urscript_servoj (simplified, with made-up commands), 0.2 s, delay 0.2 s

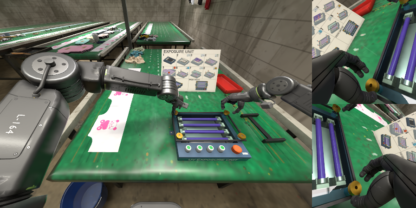R joints 86 78 -83 94 108 -61 -32, 514 -375 95, 0 0 -100, 71 70 0, 37, tips 13 14 104, 20 64 105, 5 64 105, -9 34 55, -18 34 49. L joints 110 10 -110 95 75 -49 61, 515 -105 96, 0 0 -100, -81 59 0, 37, tips 13 -15 104, 20 -64 105, 5 -64 105, -8 -34 55, -18 -33 50. Torso joints 598. Base. Head 0 42. Camera 137 -2 475, 74 0 -67, 0 -100 0
right: servoj([1.5077, 1.3563, -1.4451, 1.6456, 1.8824, -1.0677, -0.5621])
right: rq_move(136)
right: set_thumb([0.013, 0.014, 0.104])
right: set_index([0.020, 0.064, 0.105])
right: set_middle([0.005, 0.064, 0.105])
right: set_ring([-0.009, 0.034, 0.055])
right: set_little([-0.018, 0.034, 0.049])
left: servoj([1.9125, 0.1684, -1.9171, 1.6661, 1.3100, -0.8576, 1.0586])
left: rq_move(138)
left: set_thumb([0.013, -0.015, 0.104])
left: set_index([0.020, -0.064, 0.105])
left: set_middle([0.005, -0.064, 0.105])
left: set_ring([-0.008, -0.034, 0.055])
left: set_little([-0.018, -0.033, 0.050])
set_torso([0.598])
set_base([0.000, 0.000, 0.0000])
set_head([0.0005, 0.7316])

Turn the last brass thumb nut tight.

right: servoj([1.4571, 1.3850, -1.4545, 1.6521, 1.9009, -1.0232, -0.6184])
right: rq_move(152)
right: set_thumb([0.013, 0.017, 0.105])
right: set_index([0.020, 0.062, 0.105])
right: set_middle([0.005, 0.062, 0.105])
right: set_ring([-0.009, 0.033, 0.055])
right: set_little([-0.017, 0.033, 0.050])
left: servoj([1.8852, 0.1851, -1.9420, 1.7263, 1.2206, -0.8601, 1.1517])
left: rq_move(155)
left: set_thumb([0.013, -0.019, 0.104])
left: set_index([0.019, -0.062, 0.105])
left: set_middle([0.005, -0.062, 0.105])
left: set_little([-0.018, -0.033, 0.049])
set_base([0.000, 0.000, -0.0001])
set_head([-0.0017, 0.7315])
